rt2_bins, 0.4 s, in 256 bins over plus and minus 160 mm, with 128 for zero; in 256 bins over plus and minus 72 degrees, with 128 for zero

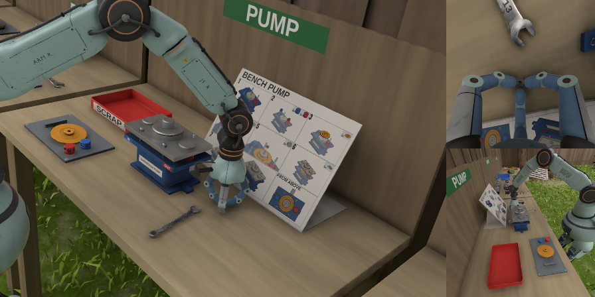R 480 -294 6, 0 -1 -100, 79 62 0, 16, tips 0 -17 132, 14 8 131, -14 7 131. Base. Camera -324 -1022 758, 64 60 -48, 73 -68 12

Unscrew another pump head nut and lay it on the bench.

0 126 135 175 129 127 65 222 128 128 128 129 128 128 127 129 129 128 128 128
